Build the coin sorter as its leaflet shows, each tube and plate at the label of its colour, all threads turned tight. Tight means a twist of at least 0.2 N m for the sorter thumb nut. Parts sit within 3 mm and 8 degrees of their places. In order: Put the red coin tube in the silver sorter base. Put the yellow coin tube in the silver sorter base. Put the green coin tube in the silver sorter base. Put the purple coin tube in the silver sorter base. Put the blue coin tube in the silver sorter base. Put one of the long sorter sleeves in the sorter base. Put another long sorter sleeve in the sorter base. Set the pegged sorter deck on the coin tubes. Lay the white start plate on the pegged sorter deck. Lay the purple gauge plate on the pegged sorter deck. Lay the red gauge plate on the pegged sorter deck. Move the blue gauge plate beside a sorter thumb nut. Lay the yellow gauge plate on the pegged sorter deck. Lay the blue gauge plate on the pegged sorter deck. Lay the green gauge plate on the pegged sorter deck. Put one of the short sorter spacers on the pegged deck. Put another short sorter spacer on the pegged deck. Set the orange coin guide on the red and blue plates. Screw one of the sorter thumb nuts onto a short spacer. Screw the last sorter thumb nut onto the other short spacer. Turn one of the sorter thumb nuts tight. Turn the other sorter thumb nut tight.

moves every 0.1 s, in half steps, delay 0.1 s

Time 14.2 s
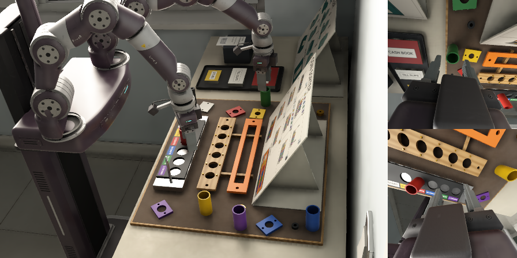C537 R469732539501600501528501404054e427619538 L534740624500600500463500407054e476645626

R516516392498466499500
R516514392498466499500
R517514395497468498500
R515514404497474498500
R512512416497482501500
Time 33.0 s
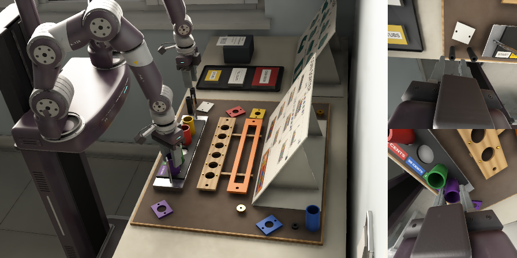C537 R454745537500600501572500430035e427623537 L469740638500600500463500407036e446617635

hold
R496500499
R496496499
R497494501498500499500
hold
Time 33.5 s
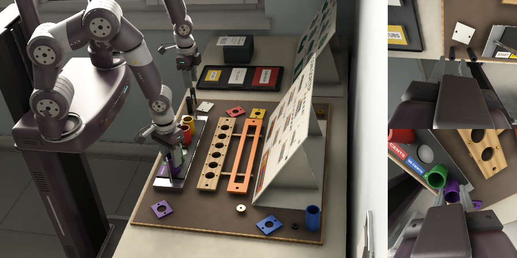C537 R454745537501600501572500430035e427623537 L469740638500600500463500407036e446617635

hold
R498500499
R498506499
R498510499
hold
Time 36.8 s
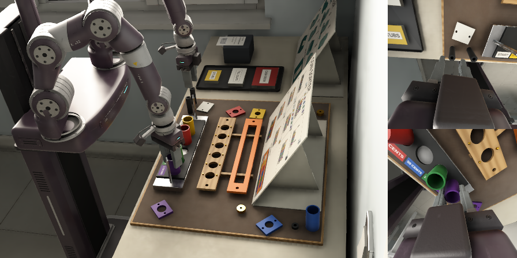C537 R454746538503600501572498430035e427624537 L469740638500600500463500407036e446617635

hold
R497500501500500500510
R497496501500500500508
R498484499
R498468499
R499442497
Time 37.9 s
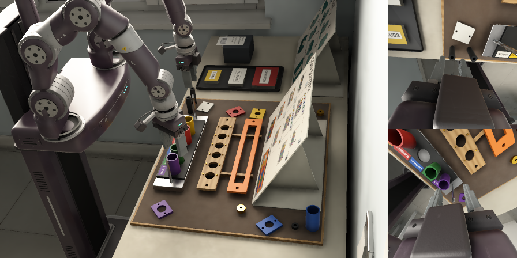C537 R460729531505600501571498429054e419614535 L469740638500600500463500407036e446617635

R576504421498522482500
R577504420499528477500
R576502419500530476500
R576502419501530474500
R577502420502528472500
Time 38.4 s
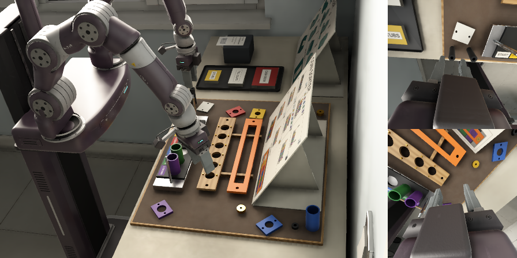C537 R480730510521598499552488415054e425619524 L469740638500600500463500407036e446617635

R577502420502528472500
R577502420504530473500
R577502420507528473500
R579502421508528471500
R581500425508528471500
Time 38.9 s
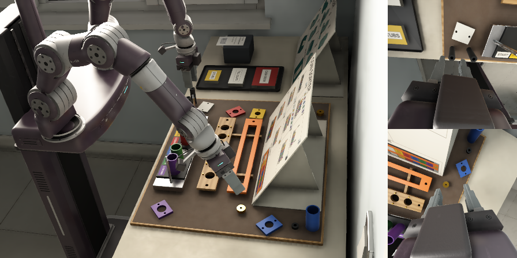C537 R501731489543590496525484405054e431629514 L469740638500600500463500407036e446617635

R589500435509526472500
R596500445512524472500
R604500462512524472500
R606500476512524472500
R609500490513522475500
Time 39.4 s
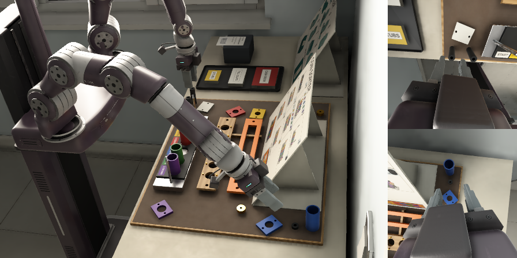C537 R526732474561579493500491400054e439646506 L469740638500600500463500407036e446617635

R605500500510516478500
R585504503506510485500
R564510503
R535518502501502496500
R511524502
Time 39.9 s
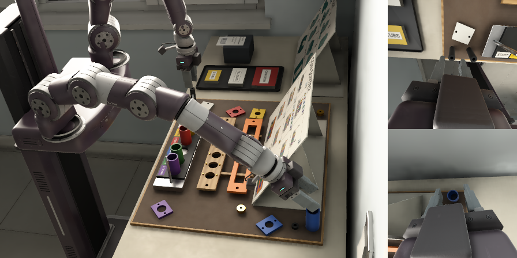C537 R549734473570571491489499401054e450663505 L469740638500600500463500407036e446617635

R501516503
hold
hold
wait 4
R496498502
hold
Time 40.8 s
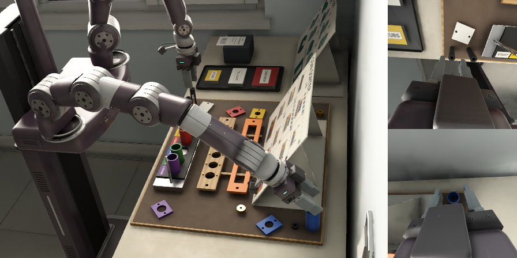C537 R549737474571570491489499401054e451668505 L469740638500600500463500407036e446617635

hold
hold
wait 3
R496512502
R495530504
R495546504
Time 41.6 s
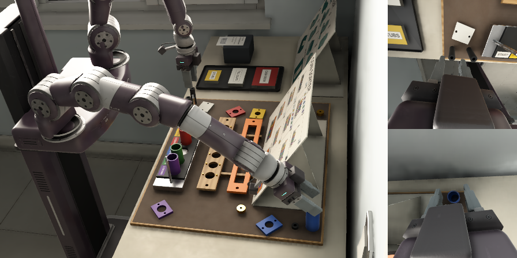C537 R549739474570570491489499401054e451669505 L469740638500600500463500407036e446617635

R496554502
R497546501
R497532501
R496516502
hold
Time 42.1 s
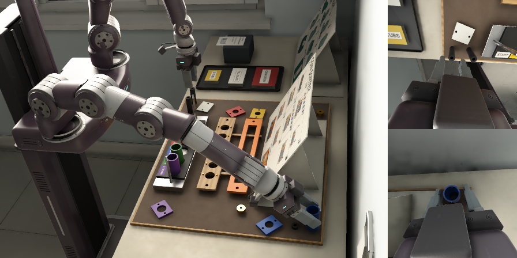C537 R549751474570571491489499401054e451679505 L469740638500600500463500407036e446617635

hold
R497496501
R497498501500500500477
R497498501
hold
hold
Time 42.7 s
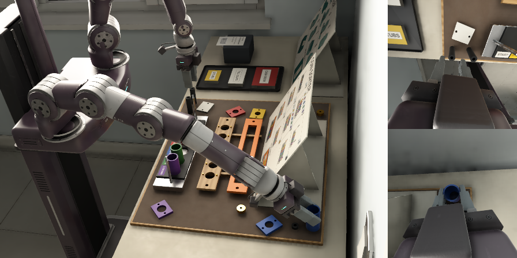C537 R549750474571570491489499401035e451680505 L469740638500600500463500407036e446617635

hold
R497500501500500500494e495516504
Re489530505
Re488534506
Re488540506
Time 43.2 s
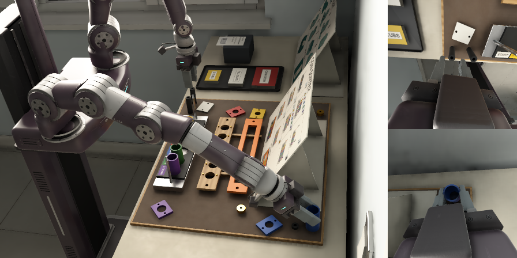C537 R549750474570570491489499401035e450683506 L469740638500600500463500407036e446617635

Re488548506 Le506498502
R499496502e488544506
R497486501
R492474502
R473460501498502499500
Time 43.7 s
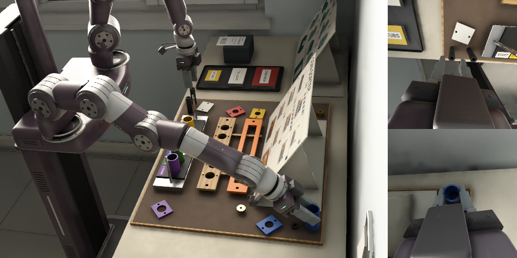C537 R549749474571570491488499401035e447691507 L469740638500600500463500407036e446617635

R449462504497504501500
R423474505493506503500
R403490506491510506500
R395498508490512508500
R396498513488512506500
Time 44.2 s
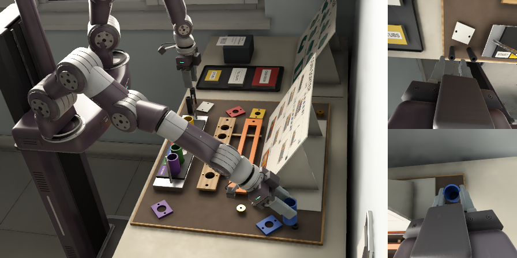C537 R531743476569570483483493402035e435676512 L469740638500600500463500407036e446616635

R400500525489512505500
R408500531492510504500
R435500528
R460500519499504502500
R473500515500502500500e490478508
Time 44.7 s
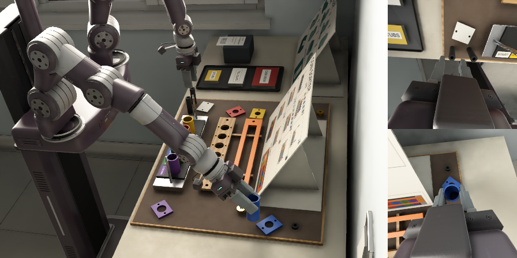C537 R510743482565571473475486404035e421661520 L469740638500600500463500407036e447617635

R476498517501500498500e494474505 Le498500499
R474498521504500498500e495474504 Le497500498
R474496521e494476505 Le497500498
R466496528507500497500
R449498550513500495500
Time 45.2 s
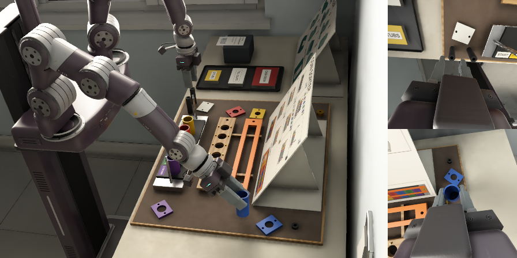C537 R503743487566570474474488404035e419655521 L469740638500600500463500407036e446617635

R440504563515498493500
R446514557513498495500
R461524539509498497500
R480528518
R494524505
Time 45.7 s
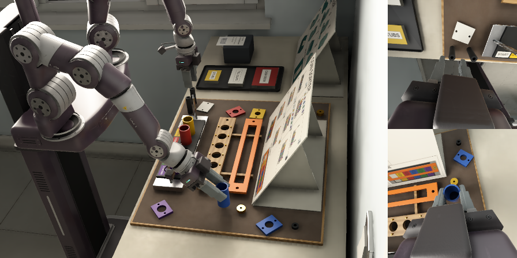C537 R491746500569570482475500403035e416648524 L469740638500600500463500407036e446617635

R497512501
hold
hold
hold
hold
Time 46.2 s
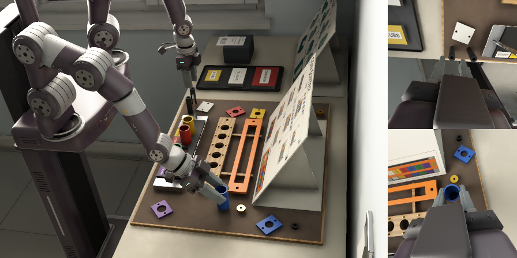C537 R491749500569570482475500403035e417649523 L469740638500600500463500407036e446617635

hold
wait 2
R494502501e506500499
R493508503502500501500e512498496 Le501500498
R494508501e512500496
R497506501e509500497
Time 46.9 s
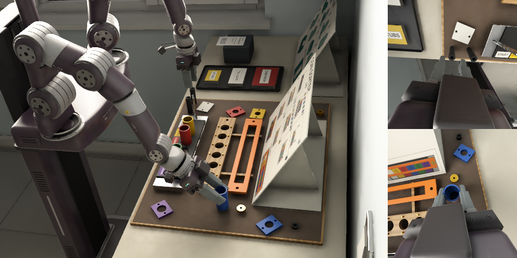C537 R490750500569570482475500403035e418649523 L469740638500600500463500407036e446617635

Re507500497
hold
hold
hold
hold
R497498501500500500510
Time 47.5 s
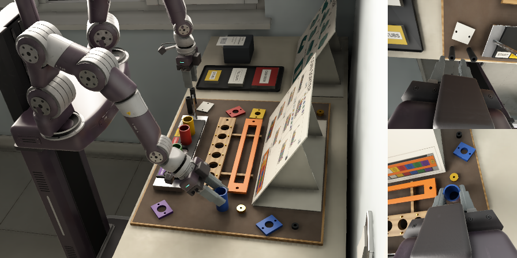C537 R490751500569571483475500403035e419649522 L469740638500600500463500407036e447617635

R497494501500500500508
R497482501
R498470499
R501462498497500501500
R504460498494502505511
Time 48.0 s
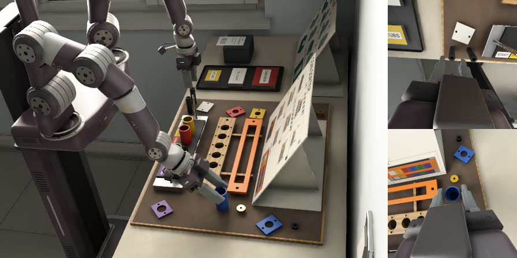C537 R490745500569570482475499403043e417645523 L469740638500600500463500407036e446617635

R502472497496500524500
R497488498500496539500
R494494501504496539500
R496496502507496532500
R495496504506496526500
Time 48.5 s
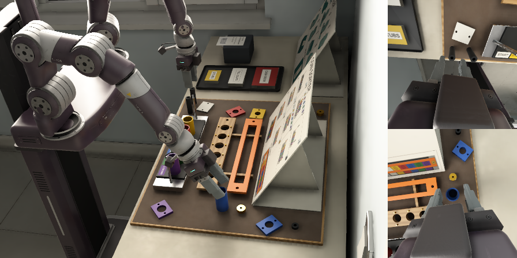C537 R490742500549585483478493403054e419640524 L469740638500600500463500407036e446617635

R493496503508496527500
R493492503509494536500
R493492503513492545500
R493492503515492549500
R491492503515494545500
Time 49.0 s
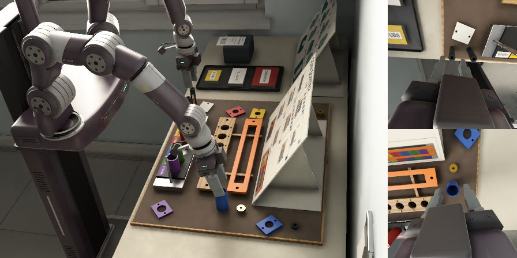C537 R489740500519598493485496401054e426639522 L469740638500600500463500407036e446617635

R493492503510496528500
R496496502505496513500
R497498501501498506500
hold
hold
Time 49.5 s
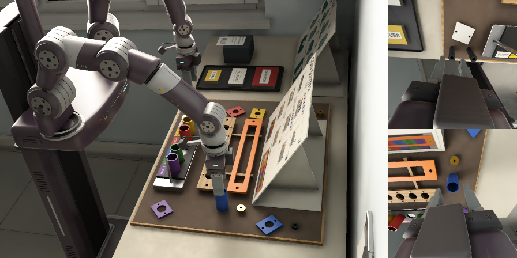C537 R488740500500600499489499401054e434642519 L469740638500600500463500407036e446617635

hold
hold
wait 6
R498510499
R496522499
R496536499
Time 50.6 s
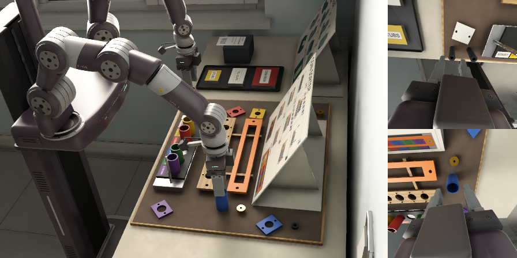C537 R488741500500600499489499401054e435643519 L469740638500600500463500407036e446617635

R496544499
R496538499
R498526499
hold
R497502501501500498477
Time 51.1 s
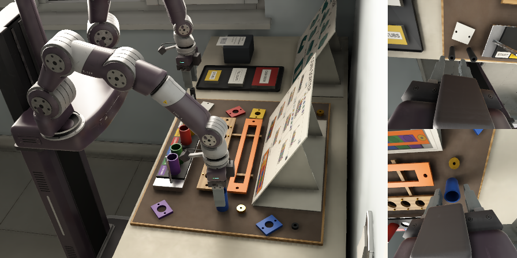C537 R488751500500600499489499401054e437649518 L469740638500600500463500407036e446617635

hold
hold
hold
R500496500
R499482502500500500495
R499468509
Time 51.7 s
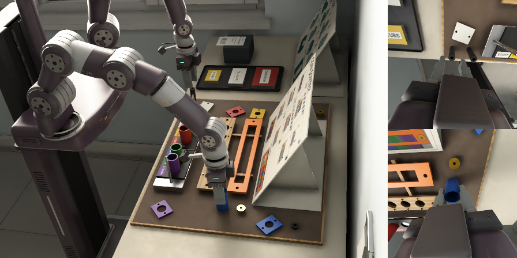C537 R488750500501600500489500401035e437649518 L469740638500600500463500407036e446617635

R503460534500496500500
R508460562500488500500
R512466584500474500500
R513476601500464500500
R510482609502458501500
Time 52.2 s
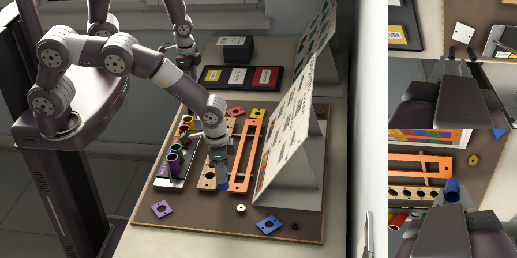C537 R490741515501600499502499400035e435642525 L469740638500600500463500407036e446617635

R499484611502456501500
R479486607502456501500
R459486601501456498500
R437488588503456499500
R420490576502456501500e449470535
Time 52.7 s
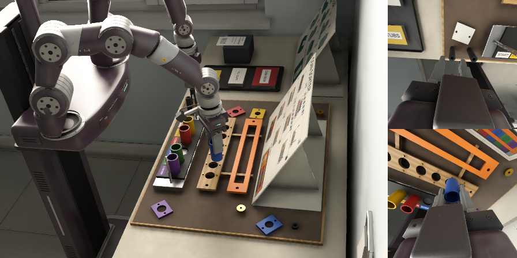C537 R484737545502600499545498410035e430635541 L469740638500600500463500407036e446617635

R410492564502456501500e441470525
R405494556501458503500e441474522
R415504548501468503500
R431516537502480501500
R458526522502490501500
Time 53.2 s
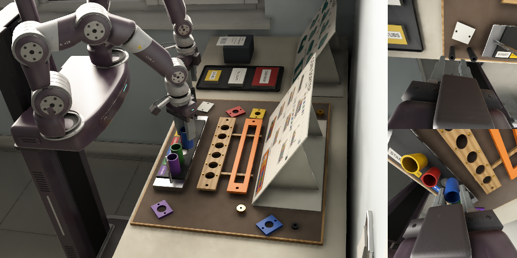C537 R464737559502600499569498428035e418630547 L469740638500600500463500407036e446617635

R480530508
R494520501
hold
hold
hold
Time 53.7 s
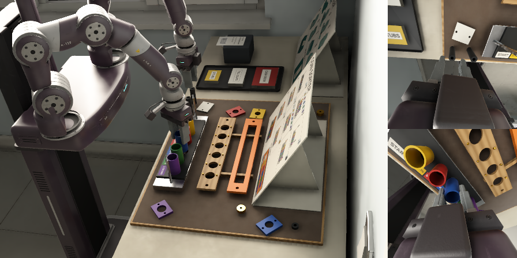C537 R460742561501600500571499430035e417631549 L469740638500600500463500407036e446617635

R496498499
hold
hold
R498498499
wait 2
R497504498 L497510501
R497508498 L497524501
